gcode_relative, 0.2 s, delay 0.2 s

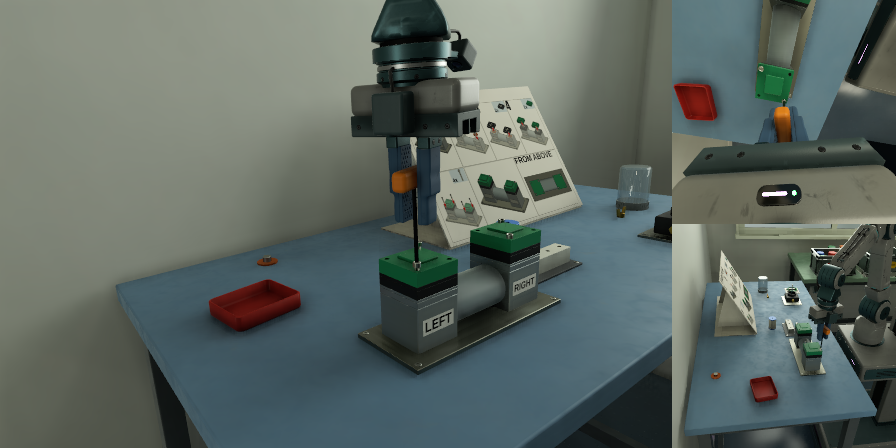R 381 258 161, 0 -1 -100, -95 -31 0, 15. Base. Camera 44 563 275, 82 -51 -26, -55 -83 -6

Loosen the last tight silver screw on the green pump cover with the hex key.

G91 G1 X-0.1 Y0.0 Z0.0 A0.1 B-0.1 C24.2 S0.0
